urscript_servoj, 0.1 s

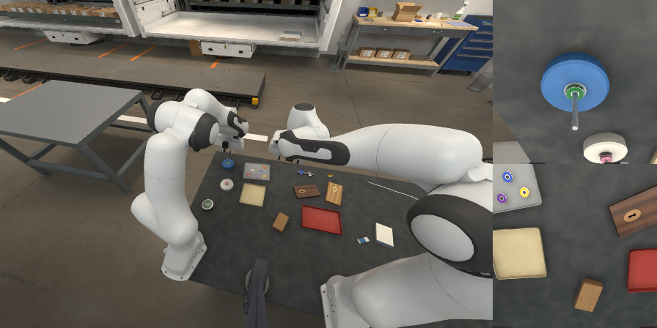R joints 36 1 3 122 0 56 39, 482 -19 295, 0 0 -100, 0 -100 0, 80. L joints 14 27 -13 113 7 59 -5, 607 351 120, -30 1 -95, -3 -100 0, 36. Camera -87 22 908, 61 18 -77, 28 -96 0
servoj([0.6284, 0.0248, 0.0512, 2.1380, -0.0007, 0.9789, 0.6810]) # right
rq_move(0) # right
servoj([0.2395, 0.4676, -0.2330, 1.9764, 0.1144, 1.0215, -0.0941]) # left
rq_move(142) # left

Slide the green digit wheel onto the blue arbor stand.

servoj([0.2380, 0.4608, -0.2340, 1.9525, 0.1095, 1.0577, -0.0914]) # left
